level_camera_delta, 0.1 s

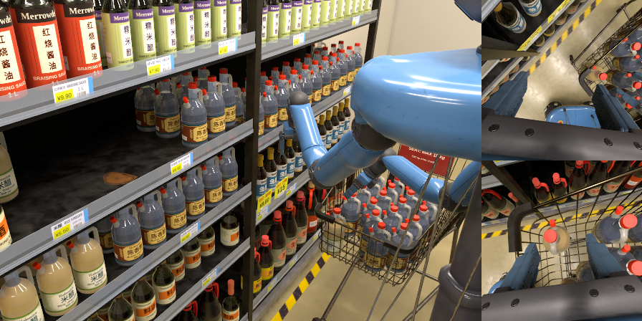R 463 899 1505, -42 85 31, 59 -1 81, 67. L 220 716 1506, 4 97 25, 100 -5 1, 94. Camera 1769, 1 45 89, 100 -1 0

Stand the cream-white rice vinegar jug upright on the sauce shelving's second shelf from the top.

R482515491502500503499 L500500500
